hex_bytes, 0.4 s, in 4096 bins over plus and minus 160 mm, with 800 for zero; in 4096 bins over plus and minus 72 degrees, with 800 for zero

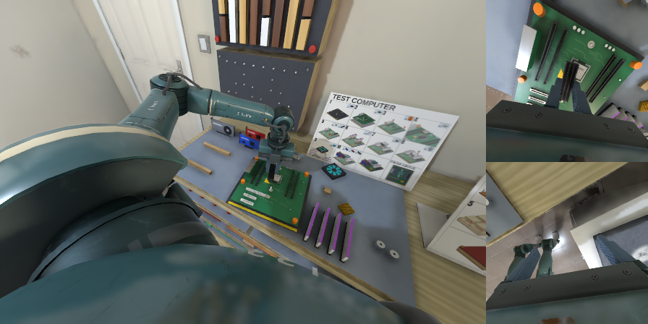R 503 328 -126, 0 100 0, 69 0 -72, 110. L 109 446 414, -1 100 0, 97 1 -22, 21. Base. Head 46 44. Camera 544, 0 70 71, 100 0 0

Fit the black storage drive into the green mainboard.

80080080080080080000079DC408A98017FF8F1FEF800800800800800
